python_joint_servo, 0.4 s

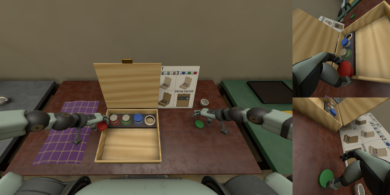R joints 138 75 10 111 20 -11 -106, 417 -333 881, 1 0 -100, 67 74 1, 73, tips 12 -4 104, 20 81 105, 6 82 105, -8 34 55. L joints 155 60 -6 136 10 3 -91, 360 240 932, 0 -1 -100, -66 75 -1, 44, tips 13 -12 105, 21 -68 105, 6 -70 105, -8 -35 48. Torso joints 767. Base. Head 0 53. Camera 127 -1 1492, 60 0 -80, 0 -100 0
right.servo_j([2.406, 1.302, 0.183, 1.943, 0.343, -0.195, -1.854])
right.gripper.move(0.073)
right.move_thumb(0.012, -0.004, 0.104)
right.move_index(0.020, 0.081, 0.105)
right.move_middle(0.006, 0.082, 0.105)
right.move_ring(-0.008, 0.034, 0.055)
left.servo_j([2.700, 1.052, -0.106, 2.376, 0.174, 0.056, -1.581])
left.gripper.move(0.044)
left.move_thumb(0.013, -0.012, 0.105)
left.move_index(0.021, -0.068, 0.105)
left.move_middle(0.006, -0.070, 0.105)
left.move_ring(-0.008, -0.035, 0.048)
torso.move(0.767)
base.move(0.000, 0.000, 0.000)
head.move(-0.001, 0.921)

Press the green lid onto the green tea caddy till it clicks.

right.servo_j([2.243, 1.269, 0.209, 1.839, 0.220, -0.237, -1.890])
right.move_thumb(0.013, -0.003, 0.104)
right.move_middle(0.005, 0.082, 0.105)
right.move_ring(-0.009, 0.034, 0.055)
left.servo_j([2.701, 1.052, -0.108, 2.377, 0.174, 0.056, -1.582])
left.gripper.move(0.029)
left.move_thumb(0.017, -0.052, 0.090)
left.move_index(0.018, -0.045, 0.100)
left.move_middle(0.005, -0.047, 0.098)
head.move(0.002, 0.920)
